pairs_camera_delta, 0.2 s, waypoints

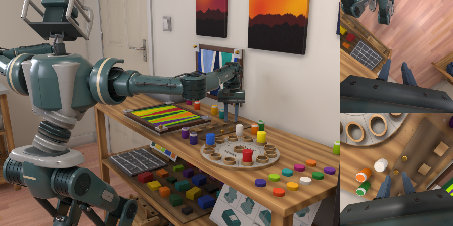R 259 22 1550, 2 96 28, -98 -4 21, 30. L -552 -125 1888, 2 96 29, -90 -11 42, 30. Base. Camera 541, -3 -96 -29

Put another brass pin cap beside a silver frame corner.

R: position x=+1 y=+17 z=+6 rotation rx=+0.0 ry=+0.0 rz=+0.0 | base forward=+0 left=+0 turn_left=+0.0
